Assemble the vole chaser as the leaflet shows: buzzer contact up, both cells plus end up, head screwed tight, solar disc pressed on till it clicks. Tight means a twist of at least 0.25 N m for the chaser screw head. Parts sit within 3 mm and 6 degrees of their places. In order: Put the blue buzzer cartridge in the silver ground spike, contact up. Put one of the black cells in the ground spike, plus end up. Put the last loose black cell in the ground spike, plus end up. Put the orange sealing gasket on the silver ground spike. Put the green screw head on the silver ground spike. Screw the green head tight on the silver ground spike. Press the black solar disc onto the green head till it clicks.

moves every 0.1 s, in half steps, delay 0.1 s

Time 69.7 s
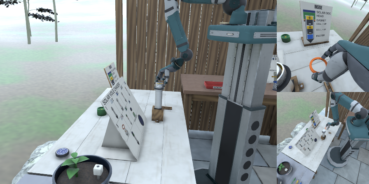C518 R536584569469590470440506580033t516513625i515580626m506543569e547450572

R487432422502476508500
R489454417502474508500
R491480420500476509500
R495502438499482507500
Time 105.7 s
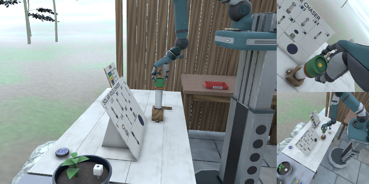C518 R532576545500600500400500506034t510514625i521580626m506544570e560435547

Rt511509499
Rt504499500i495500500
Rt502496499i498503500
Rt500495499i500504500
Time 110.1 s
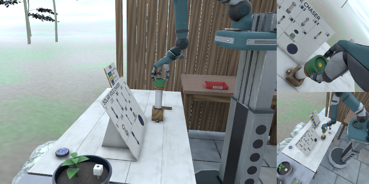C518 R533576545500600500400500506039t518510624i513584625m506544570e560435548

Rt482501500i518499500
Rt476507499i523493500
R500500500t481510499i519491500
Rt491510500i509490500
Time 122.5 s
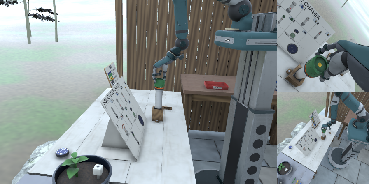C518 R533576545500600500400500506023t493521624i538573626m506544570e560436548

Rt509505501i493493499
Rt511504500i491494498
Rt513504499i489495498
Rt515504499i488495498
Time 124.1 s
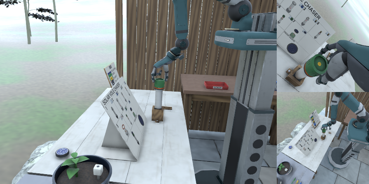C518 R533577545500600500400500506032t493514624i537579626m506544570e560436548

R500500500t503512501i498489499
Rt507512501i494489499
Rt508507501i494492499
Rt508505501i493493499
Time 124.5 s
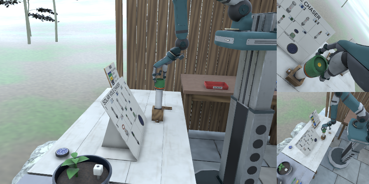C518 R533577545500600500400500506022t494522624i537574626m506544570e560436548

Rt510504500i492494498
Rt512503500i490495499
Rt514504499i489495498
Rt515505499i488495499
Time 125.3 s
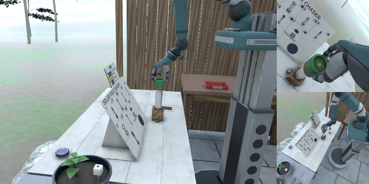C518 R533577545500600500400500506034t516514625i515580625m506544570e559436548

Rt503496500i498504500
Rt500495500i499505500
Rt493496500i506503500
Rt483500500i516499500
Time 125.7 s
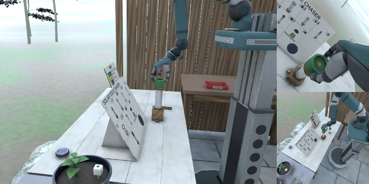C518 R533577545500600500400500506040t517509625i514585626m506544570e560436548

Rt476506500i523494500
Rt479509499i521491500
Rt489510499i511491500
Rt500512500i501490499
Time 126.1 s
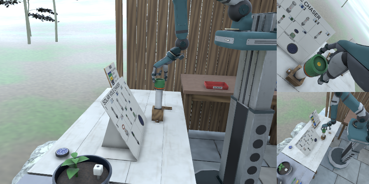C518 R533577545500600500400500506030t492516624i539577626m506544570e560436548

Rt506512501i495489499
Rt508508501i494491499
Rt508506501i494492499
Rt509505500i493493499
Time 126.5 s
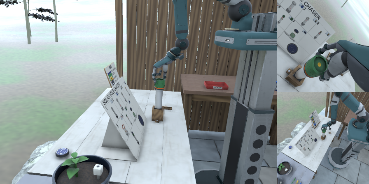C518 R533577545500600500400500506023t495521624i537574625m506544570e560436548

Rt511504500i491494499
Rt513504500i489495499
Rt514504500i487495499
Rt515506499i487494499
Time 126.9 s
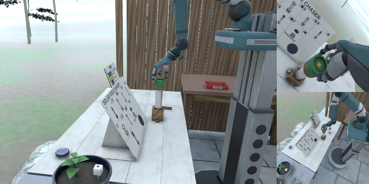C518 R532577545500600500400500506030t504516625i527579626m506544570e559436547

Rt514507499i488492499
R501500502t512509498i491491499
Rt507499500i494500500
Rt503497500i497503500
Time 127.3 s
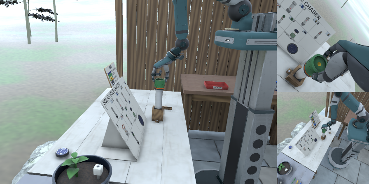C518 R533577545500600500400500506034t517513624i514581625m506544570e559436548

Rt502495500i499505500
Rt497496500i503504500
R500500500t488498500i512501500
Rt478504500i521496500
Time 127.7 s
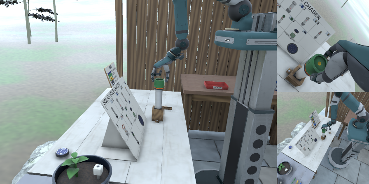C518 R533577545500600500400500506041t514509625i517585626m506544570e559436548

Rt477508499i523491500
Rt484510499i515491500
Rt495511500i504490500
Rt503512501i496489499
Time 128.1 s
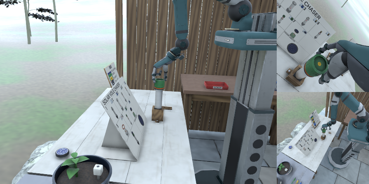C518 R533577545500600500400500506027t492518624i539576626m506544570e559436548

Rt507512501i494489499
Rt508507501i494492499
Rt509505501i494493499
Rt511503500i492494498
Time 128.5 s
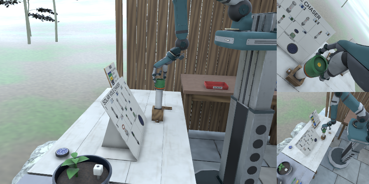C518 R533577545500600500400500506023t495521625i536574626m506544570e559436548

Rt512503500i490495499
Rt514504499i488495499
Rt514505499i487494499
Rt515507499i488493499
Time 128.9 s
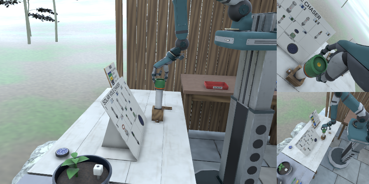C518 R533577545500600500400500506032t506515625i525579626m506544570e559436547

Rt513508499i490492499
Rt510510498
Rt505498500i496502500
Rt502495500i498505500
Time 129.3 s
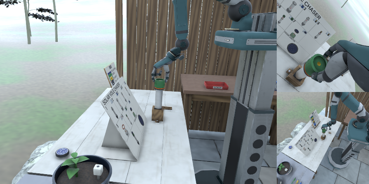C518 R533577545500600500400500506034t518513624i514581625m506544570e559436547

Rt499495500i500505500
Rt491497500i508503500
Rt482501500i518498500
Rt476507500i523493500
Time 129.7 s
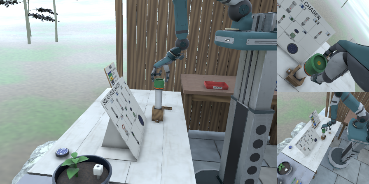C518 R533577545500600500400500506041t510509625i521585626m506544570e559436548

Rt481510499i519490500
Rt491511499i509490499
Rt501512500i499489499
Rt506512501i494489499
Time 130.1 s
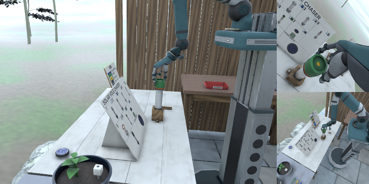C518 R533577545500600500400500506024t493520624i539574625m506544570e559436548

Rt508507501i494492499
Rt508505501i494493499
Rt509504500i492494499
Rt511503500i490495499
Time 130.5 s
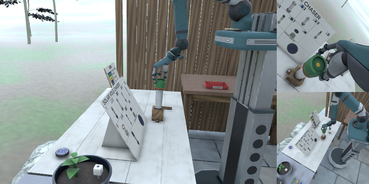C518 R533577545500600500400500506024t496521624i535574625m506544570e559436548

Rt513503500i489496499
Rt515504499i488495499
Rt515506499i488494499
Rt514507499i489493499
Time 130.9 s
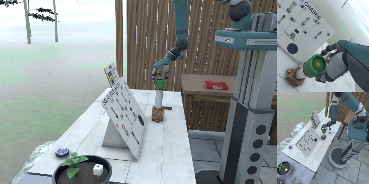C518 R533577545500600500400500506032t508514624i522578625m506544570e559436547

Rt511509499i492492499
R501500502t506499500i495502500
Rt503496499i497505500
Rt502495499i499506500
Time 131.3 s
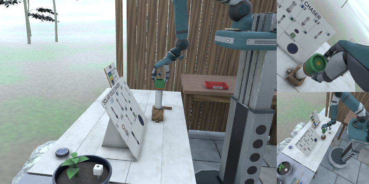C518 R533577545500600500400500506036t517512624i513581625m506544570e559436548

Rt496496500i505504500
Rt486499500i514500500
Rt477505500i522495500
Rt477509499i522491500
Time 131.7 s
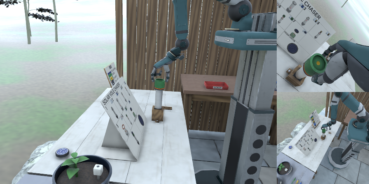C518 R533577545500600500400500506040t505509624i526584625m506544570e559436548

Rt486510500i513491500
Rt497511501i502490500
Rt505512501i495488499
R500500500t507512501i494489499
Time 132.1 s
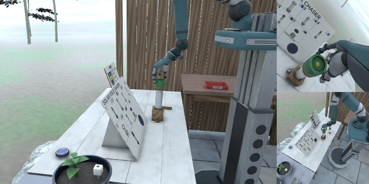C518 R533577545500600500400500506022t493521624i537574625m506544570e559436548

Rt508506501i495492499
Rt508504501i493494499
Rt510502500i491495499
Rt512502500i489496499
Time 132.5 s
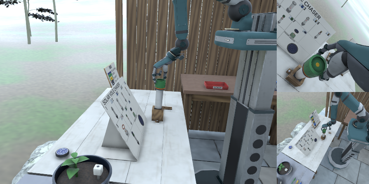C518 R533577545500600500400500506024t497520625i533574626m506544570e559436547

Rt515503499i489496499
Rt515505499i488495499
Rt515506499i489495499
Rt514508499i491494499
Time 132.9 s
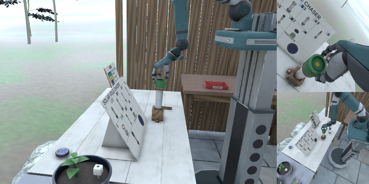C518 R533577545500600500400500506032t509514624i519577625m506544570e559436547

hold
Rt507498500i497505500
Rt504496500i498508501
Rt500496499i501508500
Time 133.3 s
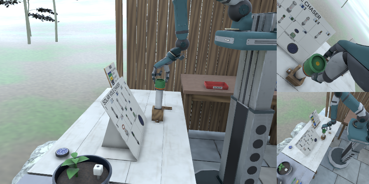C518 R533577545500600500400500505037t517511624i513581625m506544570e559436548

R498500501t491498500i510504500
Rt481503500i519498500
Rt476508500i523492500
Rt482510499i517491500
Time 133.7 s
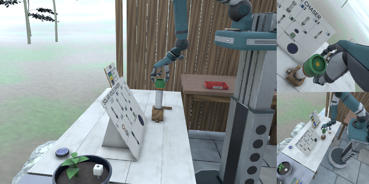C518 R533577545500600500400500506038t500511624i531582626m506544570e559436548

Rt493511500i507490500
Rt503512501i498489499
Rt507512501i494489499
Rt508507501
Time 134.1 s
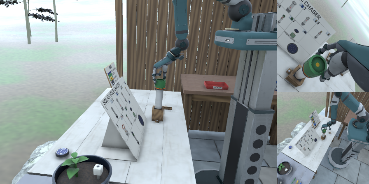C518 R532577545500600500400500506021t494523624i537573625m506544570e559436548

Rt508504501i494494499
Rt510503500i493495499
Rt511502500i490496499
Rt514502500i489496499
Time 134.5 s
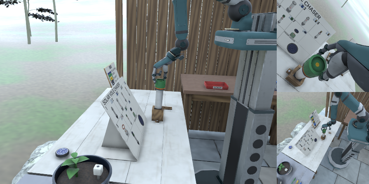C518 R533577545500600500400500506025t498520624i532575626m506544570e559436548

Rt515503499i488496499
Rt516505499i489495499
Rt515507499i490494499
Rt513509499i493494499
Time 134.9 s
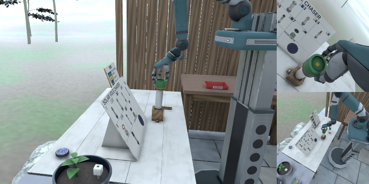C518 R533577545500600500400500506033t511513624i518577625m506544570e559437548

Rt507499500i495504500
Rt505497499i498508500
Rt502496499i499508500
Rt495498500i506505500
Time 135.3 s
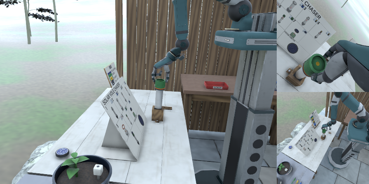C518 R533577545500600500400500505040t517509624i513583625m506544570e559436548

Rt485501500i516500500
Rt477507500i523494500
Rt479509499i521492500
Rt488510500i511491500
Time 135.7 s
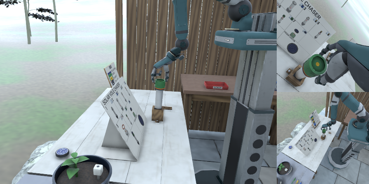C518 R533577545500600500400500506034t496513624i535580625m506544570e559436548

Rt499511501i501490500
Rt506512501i495488499
Rt508509501i494491499
Rt508506501i494493499
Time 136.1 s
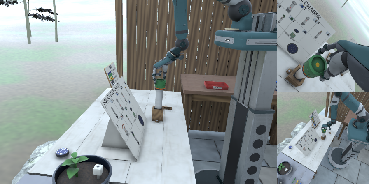C518 R533577545500600500400500506021t494522624i537573625m506544570e559436548

Rt509504500i493494499
Rt510503500i491495499
Rt512503500i489496499
Rt514503500i488496499
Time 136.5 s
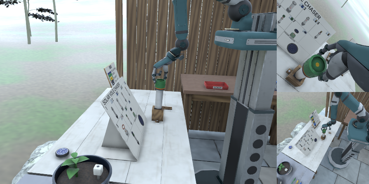C518 R533577545500600500400500506026t500519624i530576626m506544570e559436547

Rt515504499i488495499
Rt515506499i489494499
Rt513508498i491494499
Rt508499500i494503500
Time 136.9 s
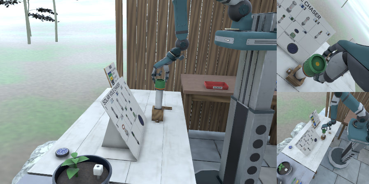C518 R533577545500600500400500506033t513513624i515578625m506544570e559436548

Rt505497500i497506500
Rt503495500i499507500
R498500501t499497500i503505500
Rt489499500i512502500
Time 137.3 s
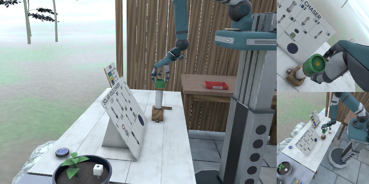C518 R533577545500600500400500506041t517509624i513584625m506544570e559436548

Rt479504500i521496500
Rt477508499i523492500
Rt484510499i515491500
Rt495511500i505490500
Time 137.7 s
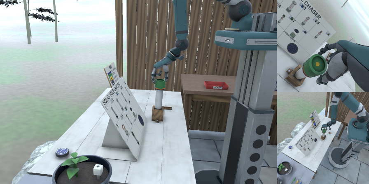C518 R533577545500600500400500506032t493515624i538578625m506544570e559436548

Rt503512501i496489499
Rt507512501i494489499
Rt507506501i494493499
Rt508504500i494494499
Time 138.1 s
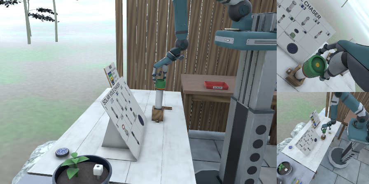C518 R532577545500600500400500506021t494523624i537573625m506544570e559436548

Rt510502500i492495499
Rt512502500i490496499
Rt514503500i489496499
Rt515504499i488496499
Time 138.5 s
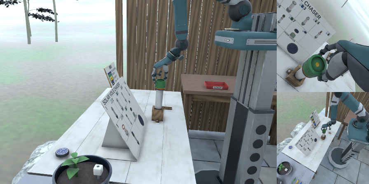C518 R532577545500600500400500506028t502517624i528576625m506544570e559437548

Rt515506499i489495499
Rt514508499i490494499
Rt512509499
Rt507498499i496505500
